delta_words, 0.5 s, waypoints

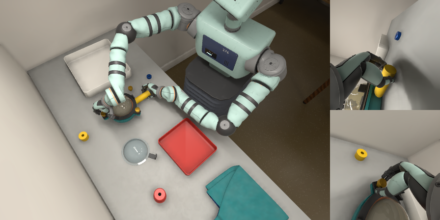R -293 889 467, 1 100 -1, -98 1 22, 32, tips 13 17 105, 17 61 106, 3 62 105. L -93 958 627, -53 85 -1, 58 35 -74, 25, tips 13 -19 104, 18 -57 105, 4 -57 105. Base. Camera 979, 1 88 48, 100 -1 0

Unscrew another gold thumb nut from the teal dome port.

R down 1 near 1 tipaway 0 close 26t500510499i500492499m500494500 L up 1 away 1 tipaway 0 close 15t507448463i498537477m500520491 B500500500
